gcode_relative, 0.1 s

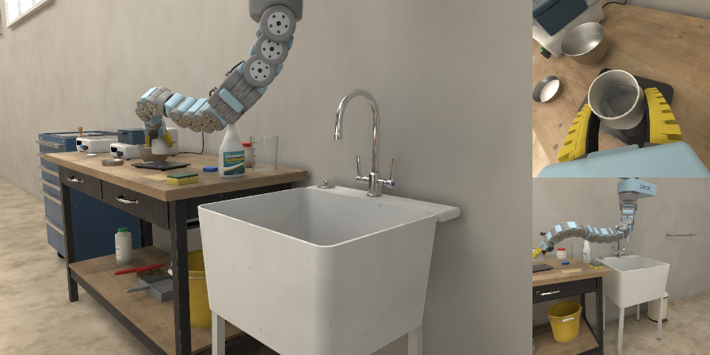R 836 -153 456, 45 -59 -68, -79 -61 0, 68. Base. Camera -686 1101 625, 60 -79 -16, -80 -60 -1

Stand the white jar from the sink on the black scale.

G91 G1 X3.0 Y-6.3 Z-11.0 A0.0 B0.0 C0.0 S57.3
